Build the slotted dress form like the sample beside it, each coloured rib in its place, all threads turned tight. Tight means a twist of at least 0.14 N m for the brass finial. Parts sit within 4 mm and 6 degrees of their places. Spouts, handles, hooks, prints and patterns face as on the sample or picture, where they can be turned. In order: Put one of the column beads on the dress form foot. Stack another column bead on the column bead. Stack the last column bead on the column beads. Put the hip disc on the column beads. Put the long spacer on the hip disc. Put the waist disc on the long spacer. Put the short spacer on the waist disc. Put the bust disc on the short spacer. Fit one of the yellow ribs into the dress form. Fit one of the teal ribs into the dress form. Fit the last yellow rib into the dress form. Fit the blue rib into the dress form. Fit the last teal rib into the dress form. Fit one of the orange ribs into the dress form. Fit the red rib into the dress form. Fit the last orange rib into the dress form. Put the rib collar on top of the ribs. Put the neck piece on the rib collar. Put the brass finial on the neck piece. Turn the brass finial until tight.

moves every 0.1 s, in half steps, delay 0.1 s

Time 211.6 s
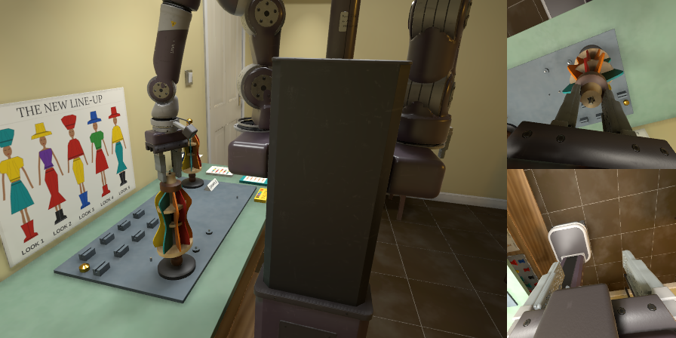C520 R633573473499600499596500473094e612457443 L446581438500600501429501429047e471459441

hold
hold
hold
L500486502
L496474502
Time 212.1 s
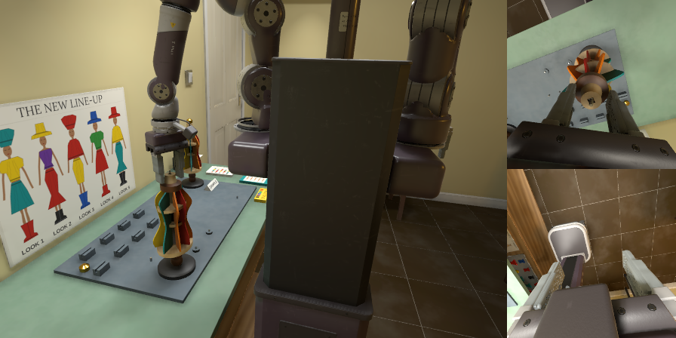C520 R633573473499600499596500473094e612457443 L446581438500600501429501429048e471459441

L484464507
L472462511
L462476513
L458500511
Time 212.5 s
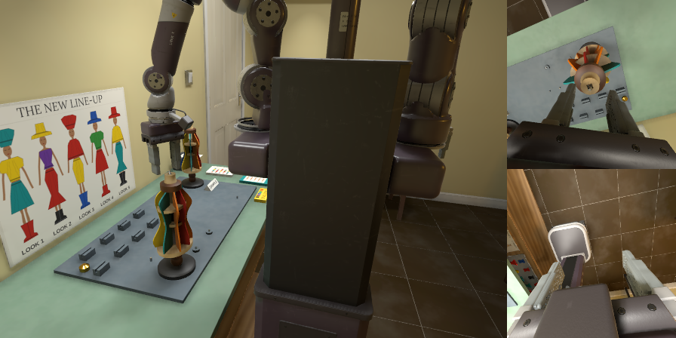C520 R633573473499600499596500473094e612457443 L443574439500600501429500429048e474456443

L448526504
L440546498
L436560492
L440566490
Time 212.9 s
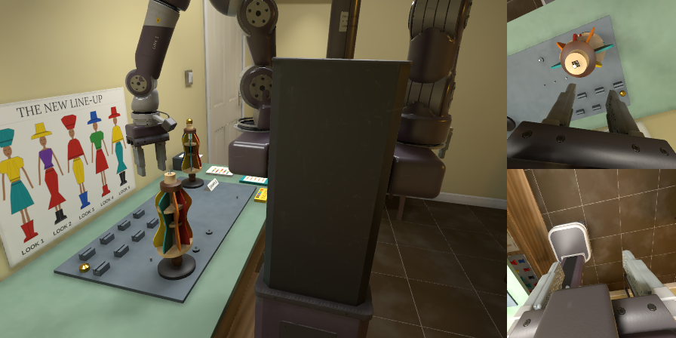C520 R633573473499600499596501473094e612457443 L432578440501600501429501429048e465461443

L452556490500496502500
L464544493500488502500
L462544493500472502500
L454554492498456502494
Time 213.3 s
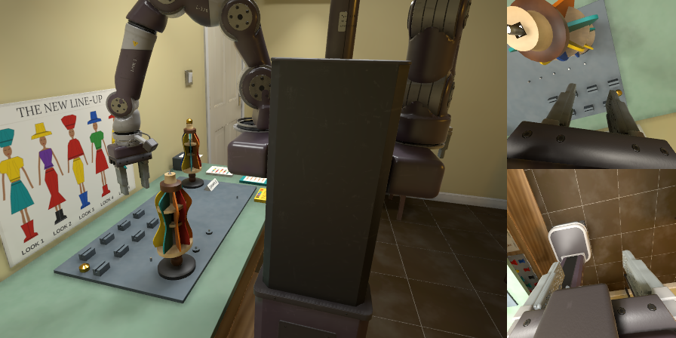C520 R633572473499600499596500473094e612457443 L421591438501600501432501427048e452472441

L440572490498440502500
L428584489498430502500
L424590489498424502500
L426586491498424504500
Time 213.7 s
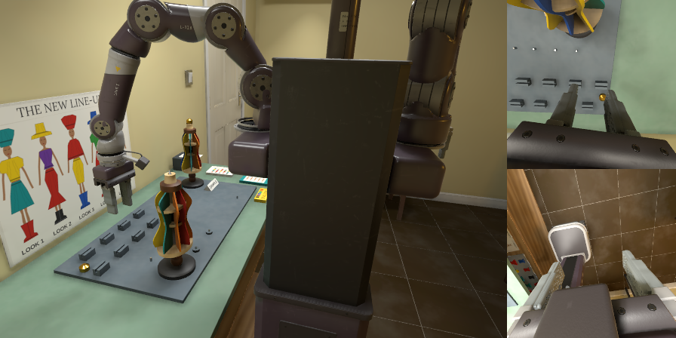C520 R633573473499600499596501473094e612457443 L408605436501600500467501406042e441487440

L440572494500434504500
L454556494500448504500
L464544495500462502500
L466538497500474502500
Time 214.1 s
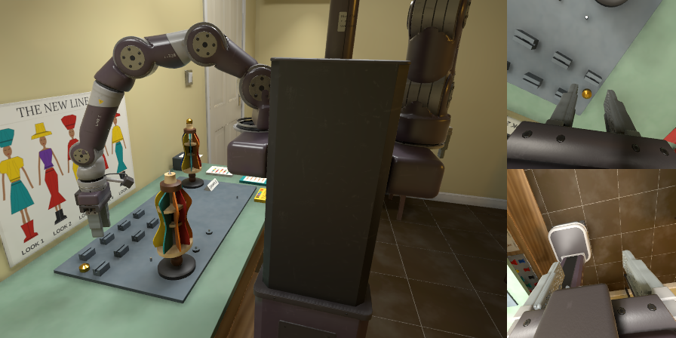C520 R633572473499600499596500473094e612457443 L395621434501600500514500401042e433506439

L464542497
L462548499500496502500
Re500502500 L458556499e484578501
L456558498
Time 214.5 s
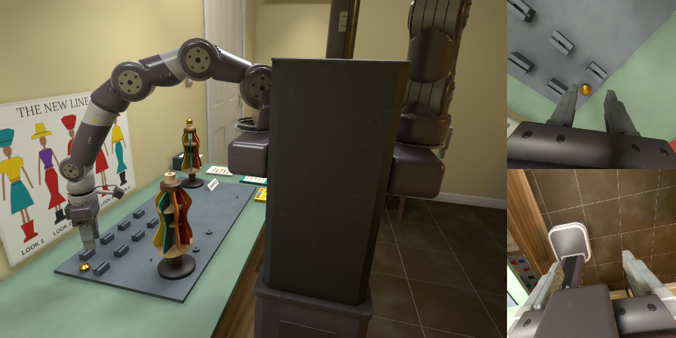C520 R633572473499600499596500473094e612457443 L387631433501600500525500403042e430520438

L466546499
L480528499
L492512500
hold
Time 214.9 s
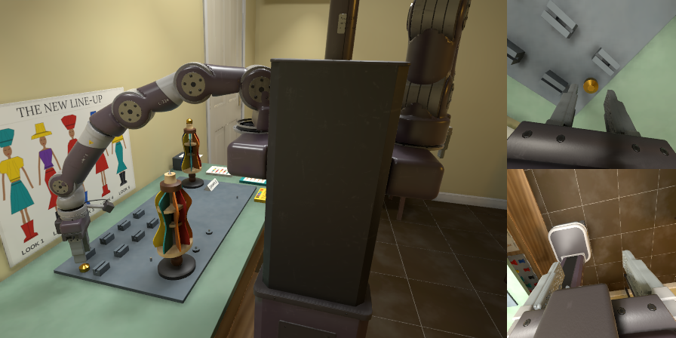C520 R633572473499600499596500473094e612457443 L380641433501600500525500403042e429535438

hold
hold
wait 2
L504498502
hold
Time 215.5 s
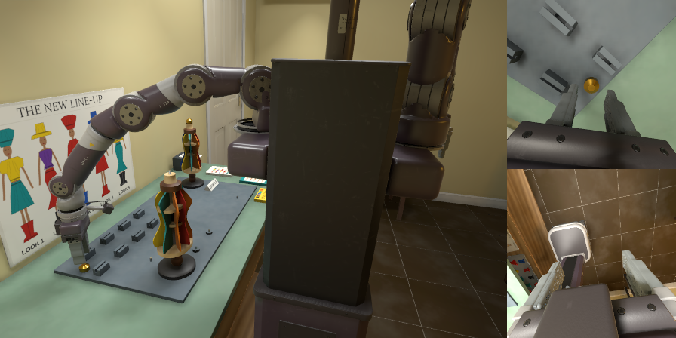C520 R633572473499600499596500473094e612457443 L379642433500600500525500403042e429536438

hold
hold
L502508500
L502522500
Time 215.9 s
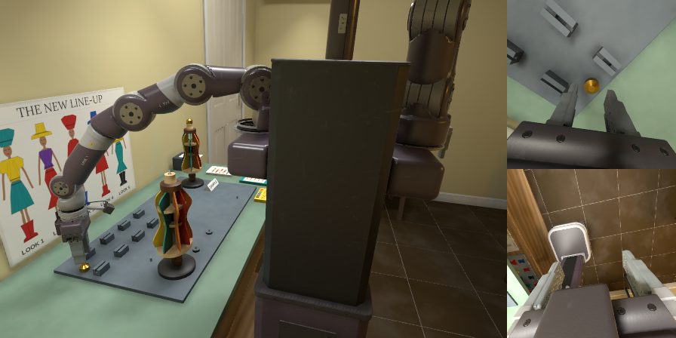C520 R633572473499600499596500473094e612457443 L379642433500600500525500403042e429536439

L500534500
L500538500
L502534500
L502522500498500502460
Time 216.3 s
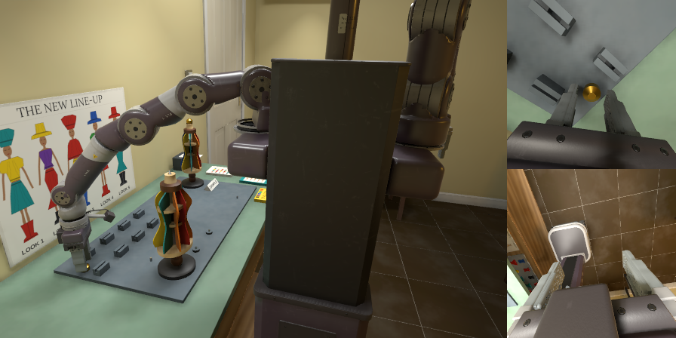C520 R633572473499600499596500473094e612457443 L379649433500600500525500403042e430545439

L502510500498500502460
L502502500500500500473
hold
hold
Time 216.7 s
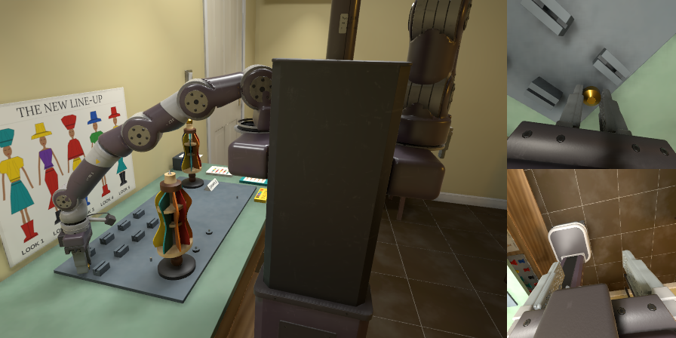C520 R633573473499600499596500473094e612457443 L379651433500600500525500403027e431549439

hold
L500490500
L502476500500498500500
L508454498500490502500
L522442499500480500500
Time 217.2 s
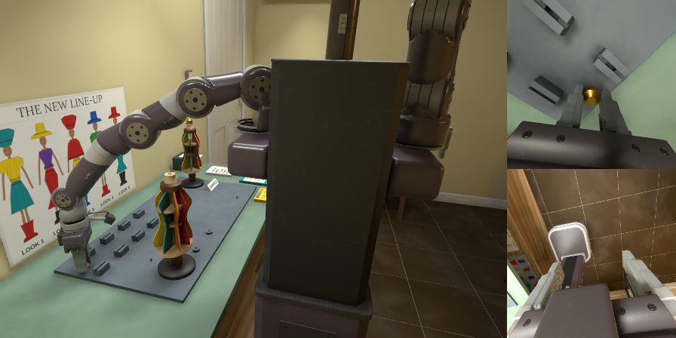C520 R633572473499600499596500473094e612457443 L379649433500600500526500403027e431546439

L534434499500468500500
L546432498500456498500
L556422496500440498500
L564410494500426498500
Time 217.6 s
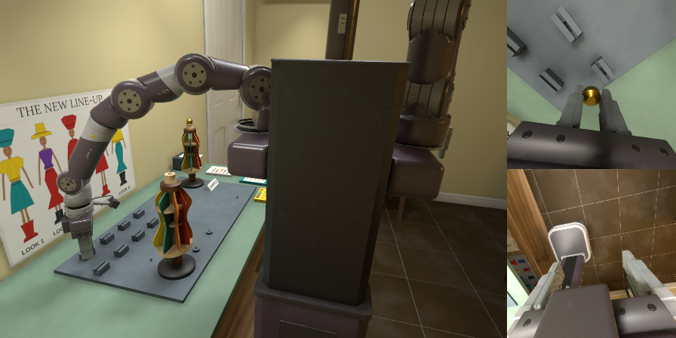C520 R633572473499600499596500473094e612457443 L385637432499600500547500412027e429525438

L574398493500416498500
L580394491500410498500
L582392491500408498500
L582394491500410498500
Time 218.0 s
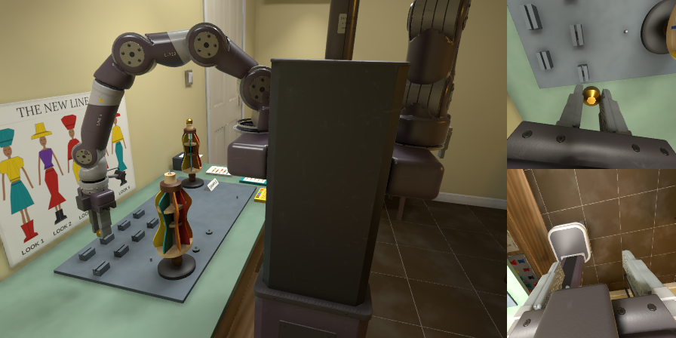C520 R633572473500600499596500473094e612457443 L400617431499600499588501453027e435499437

L580402491500414498500
L576410493500418498500
L572418495500424498500
L570424494500430498500
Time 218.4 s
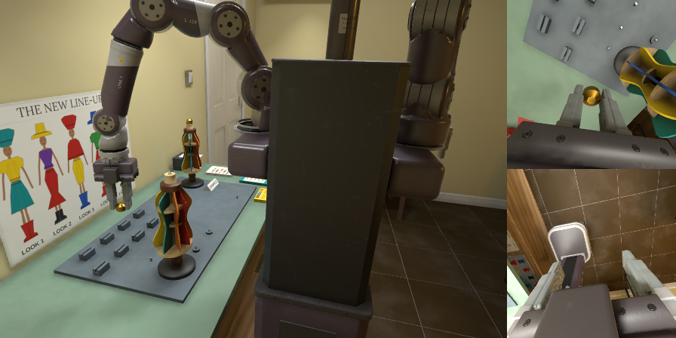C520 R633572473500600499596500473094e612457443 L416596429499600499599501514027e448477436

L568430494500434498500
L568434496500436498500
L566442498500442498500
L562450500500446498500
